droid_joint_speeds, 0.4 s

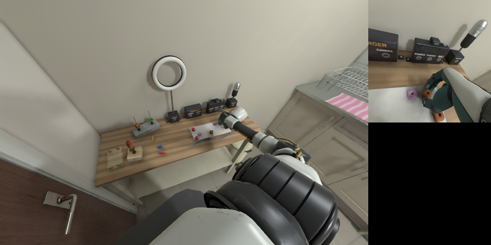R joints -10 55 78 36 -37 58, 396 -630 30, 20 16 -97, 65 -76 0, 21, tips 15 26 124, 24 62 126, 6 63 125, -10 40 66, -22 39 60. Torso joints 455. Base. Head -36 47. Camera 54 -53 697, 55 -39 -74, -59 -81 0

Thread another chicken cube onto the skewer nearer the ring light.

[-0.03, 0.04, 0.04, 0.01, 0.00, 0.04, 0.96, 0.003, 0.024, -0.006, -0.003, -0.012, -0.005, 0.000, -0.013, -0.006, 0.000, -0.002, -0.008, 0.002, 0.000, -0.009, 0.000, 0.000, 0.000, 0.000, 0.00, 0.00]
